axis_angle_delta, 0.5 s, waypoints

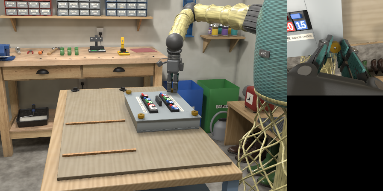R 440 -354 89, 0 1 -100, -51 -86 -1, 23. Base. Camera 1054 1020 528, -30 -90 -31, -95 31 2

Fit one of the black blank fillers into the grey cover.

position: 0.0 0.0 0.1; rotation: 0.21 0.21 0.95 0.2; gripper: 4.6
base: 0.0 0.0 0.0
